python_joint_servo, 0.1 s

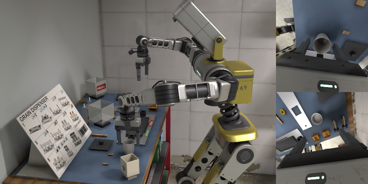R joints 103 89 -90 109 -86 101 -133, 345 -440 976, 1 0 -100, -45 -90 0, 110. L joints 100 30 -116 95 -83 68 -44, 457 128 841, 0 0 -100, 96 -27 0, 76. Torso joints 366. Base. Camera 484 1582 1628, -5 -94 -35, -100 6 -3
right.servo_j([1.796, 1.559, -1.579, 1.905, -1.496, 1.768, -2.326])
right.gripper.move(0.110)
left.servo_j([1.737, 0.522, -2.030, 1.662, -1.449, 1.190, -0.764])
left.gripper.move(0.076)
torso.move(0.366)
base.move(0.000, 0.000, 0.000)

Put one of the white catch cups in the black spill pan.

left.gripper.move(0.036)
